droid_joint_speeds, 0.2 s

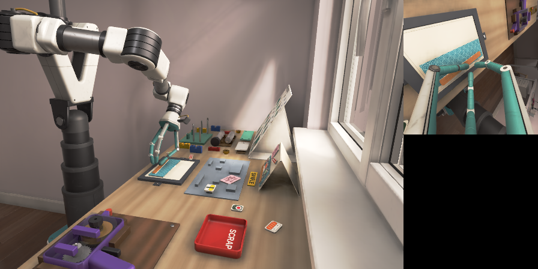R joints 87 -10 -118 102 95 -104 -111, 362 19 30, 1 -67 -74, -71 -53 47, 18, tips 0 -12 198, 15 9 200, -15 8 199. Torso joints 333. Base. Camera 871 -794 395, -36 89 -27, 93 38 -1

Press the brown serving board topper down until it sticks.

[0.17, -0.04, 0.12, 0.06, 0.19, -0.05, 0.03, 0.86, 0.000, -0.016, 0.003, 0.000, 0.000, 0.000, 0.000, 0.000, 0.000, 0.001, 0.000, 0.000, 0.00]
